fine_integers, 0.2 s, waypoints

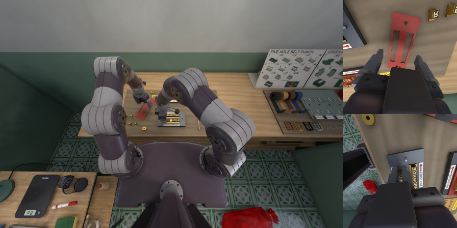R 350 61 82, 0 7 -100, 100 0 0, 15. L 469 204 75, 0 0 -100, 38 92 0, 88. Base. Head 0 62. Camera 7 1 793, 47 0 -88, 0 -100 0
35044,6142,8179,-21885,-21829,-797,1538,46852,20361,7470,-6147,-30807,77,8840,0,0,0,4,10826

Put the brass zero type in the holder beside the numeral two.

35036,5994,6873,-21768,-21693,-489,934,46867,20318,6303,-6148,-30807,81,8840,2,-14,0,11,10804
